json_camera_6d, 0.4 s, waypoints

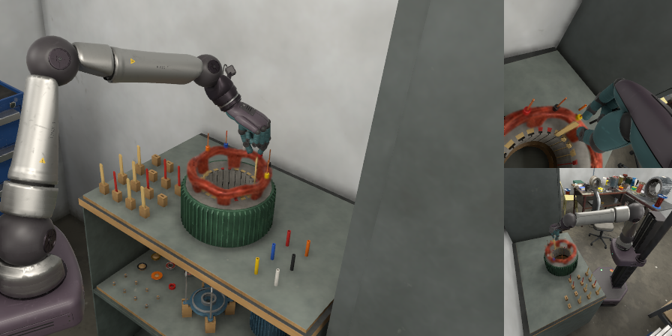R 8 -48 1378, 1 84 54, 97 13 -22, 4, tips 15 33 124, 16 60 125, 6 44 70, -10 41 62, -22 39 55. Base. Camera 951, 7 -84 -54
{"arm": {"position": [0.008, -0.048, 1.378], "rotation": [0.259, -0.522, 0.813, 0.966, 0.130, -0.224], "gripper": 0.004, "thumb": [0.015, 0.033, 0.124], "index": [0.016, 0.060, 0.125], "middle": [0.006, 0.044, 0.070], "ring": [-0.010, 0.041, 0.062], "little": [-0.022, 0.039, 0.055]}, "base": [0.000, 0.000, 0.000]}

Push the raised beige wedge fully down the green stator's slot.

{"arm": {"position": [0.006, -0.051, 1.378], "rotation": [0.228, -0.527, 0.819, 0.974, 0.114, -0.198], "gripper": 0.003, "thumb": [0.015, 0.034, 0.124], "index": [0.016, 0.060, 0.126], "middle": [0.006, 0.043, 0.074], "ring": [-0.010, 0.041, 0.065], "little": [-0.021, 0.039, 0.059]}, "base": [0.000, 0.000, 0.000]}
